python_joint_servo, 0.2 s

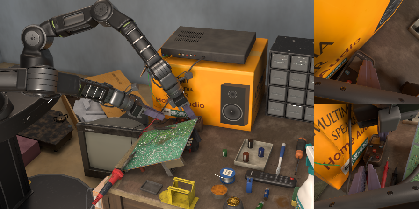R joints -3 80 35 95 24 -40 102, 583 234 777, 64 50 -58, 64 -77 4, 9. L joints 16 60 21 74 99 -44 81, 722 259 776, 41 22 -88, 55 -83 5, 0. Torso joints 532. Camera 1281 -1201 1785, -38 77 -51, 91 41 -6
right.servo_j([-0.048, 1.392, 0.610, 1.656, 0.428, -0.701, 1.773])
right.gripper.move(0.009)
left.servo_j([0.282, 1.053, 0.375, 1.292, 1.724, -0.768, 1.415])
left.gripper.move(0.000)
torso.move(0.532)

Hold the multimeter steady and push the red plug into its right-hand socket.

right.servo_j([-0.001, 1.362, 0.594, 1.634, 0.350, -0.510, 1.711])
right.gripper.move(0.000)
left.servo_j([0.283, 1.064, 0.371, 1.285, 1.722, -0.763, 1.415])
